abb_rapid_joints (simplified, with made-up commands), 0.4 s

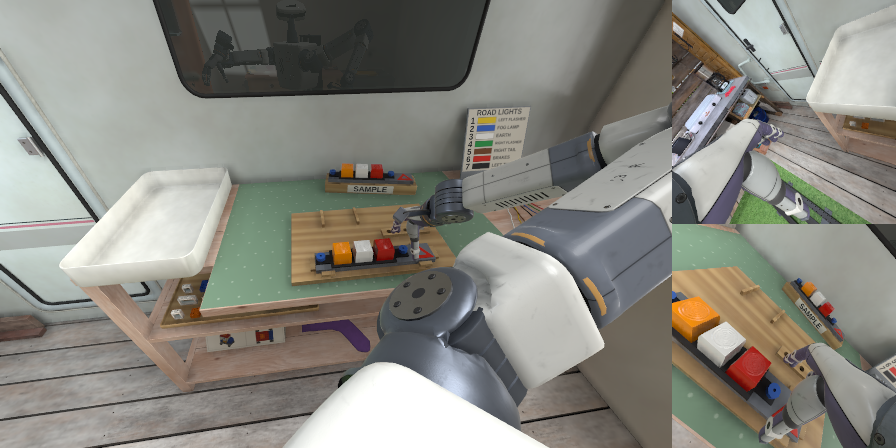R joints 49 137 -93 126 49 -21 70, 204 -614 75, 0 0 -100, 73 -68 0, 96, tips 15 -12 123, 21 102 125, 6 102 125, -10 40 66, -21 39 59. L joints 89 14 -68 86 53 -97 62, 625 2 258, 0 0 -100, -100 0 0, 96, tips 15 12 123, 21 -106 124, 4 -106 125, -13 -107 122, -28 -104 102. Torso joints 649. Base. Head -59 39. Camera 95 -73 552, 40 -67 -63, -86 -52 0
T_ROB_R: MoveAbsJ [49.3,137.1,-92.9,125.6,48.5,-21.2,70.2], v10, fine, tool0;
T_ROB_R: g_MoveTo 96.0;
T_ROB_R: Set_thumb [14.9,-11.5,123.2];
T_ROB_R: Set_index [21.0,102.0,125.4];
T_ROB_R: Set_middle [5.7,102.2,125.4];
T_ROB_R: Set_ring [-10.1,40.2,65.8];
T_ROB_R: Set_little [-21.1,39.2,59.4];
T_ROB_L: MoveAbsJ [89.3,14.3,-67.5,85.7,52.6,-96.8,61.8], v10, fine, tool0;
T_ROB_L: g_MoveTo 96.0;
T_ROB_L: Set_thumb [15.1,12.0,123.1];
T_ROB_L: Set_index [21.1,-105.7,124.2];
T_ROB_L: Set_middle [4.0,-106.2,125.3];
T_ROB_L: Set_ring [-12.5,-106.9,121.6];
T_ROB_L: Set_little [-28.1,-104.4,102.2];
Set_torso [648.8];
Set_base [0.0,0.0,0.0];
Set_head [-58.8,38.7];

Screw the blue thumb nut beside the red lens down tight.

T_ROB_R: MoveAbsJ [49.8,136.8,-93.3,125.6,48.1,-21.4,70.4], v10, fine, tool0;
T_ROB_R: g_MoveTo 81.0;
T_ROB_R: Set_thumb [14.8,-0.3,124.0];
T_ROB_R: Set_index [23.4,92.2,125.2];
T_ROB_R: Set_middle [6.6,92.5,124.8];
T_ROB_R: Set_ring [-10.1,40.3,65.3];
T_ROB_R: Set_little [-20.8,39.1,59.5];
Set_base [0.0,0.1,0.0];
